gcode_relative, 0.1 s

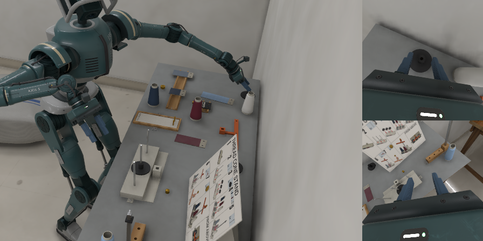R 411 -352 296, 72 -7 -69, -9 -100 0, 48. L 569 658 62, 58 38 -72, 55 -84 0, 48. Base. Camera 1197 -1261 1283, -37 71 -60, 85 52 9

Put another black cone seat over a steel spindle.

T2 G91 G1 X1.9 Y0.9 Z-5.1 A0.2 B-0.1 C0.3 S48.4
